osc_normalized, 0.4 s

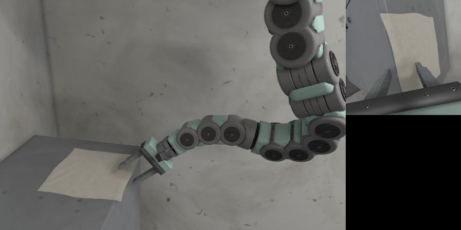R 494 -96 862, 75 0 -66, 66 0 75, 60. Base. Camera 276 676 1424, 10 -91 -40, -99 -13 5

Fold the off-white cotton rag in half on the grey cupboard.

[0.000, 0.000, 0.000, 0.000, 0.000, 0.000, -0.09, 0.000, 0.000, 0.000]
